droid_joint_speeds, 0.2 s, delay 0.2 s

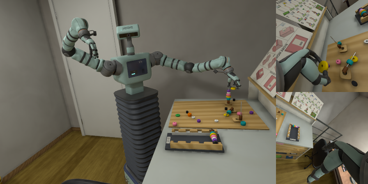R joints 40 127 -10 101 150 -91 42, 339 -422 513, 0 0 -100, 100 0 0, 81, tips 13 -10 103, 18 89 104, 3 90 105. L joints 55 40 -11 50 69 -82 15, 653 387 170, 0 0 -100, -99 12 0, 17, tips 14 -18 91, 14 -59 91, 5 -37 53. Torso joints 399. Base. Camera 1289 -704 565, -84 47 -29, 52 85 -13

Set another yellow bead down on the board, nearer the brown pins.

[0.02, 0.01, -0.01, 0.01, 0.00, 0.00, 0.00, 0.00, 0.000, 0.000, 0.000, 0.000, 0.000, 0.000, 0.000, 0.000, 0.000, -0.29, 0.02, 0.01, 0.42, -0.01, -0.04, 0.21, 0.97, 0.000, 0.000, 0.000, 0.000, 0.000, 0.000, 0.000, 0.000, 0.000, 0.000, 0.000, 0.000, 0.00]
